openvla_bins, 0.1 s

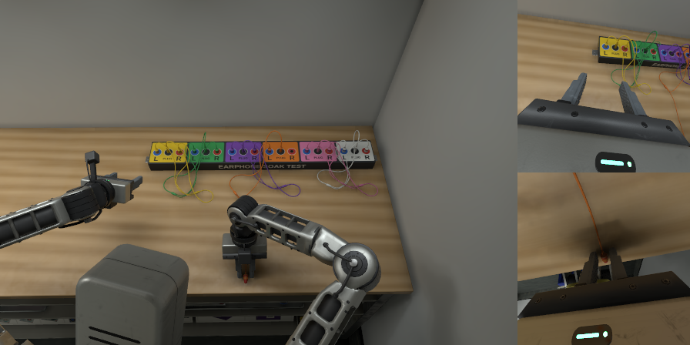R -35 267 982, 0 84 54, 100 -2 2, 22. L -353 17 978, 11 -23 97, 99 14 -8, 60. Base. Camera 977, 1 -57 -82

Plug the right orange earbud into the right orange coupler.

128 128 128 128 128 128 0 128 128 128 128 128 128 138 128 128 128
